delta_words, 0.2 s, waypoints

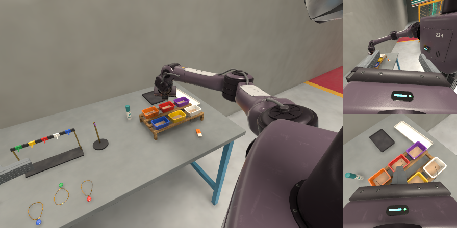R -25 542 923, 4 71 70, 100 0 -6, 0. L -164 228 125, 73 7 68, 64 28 -71, 110. Base. Camera 730, 0 58 81, 100 0 0

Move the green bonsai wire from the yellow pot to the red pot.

R left 4 down 3 away 4 L right 0 tipaway 0 B500500500
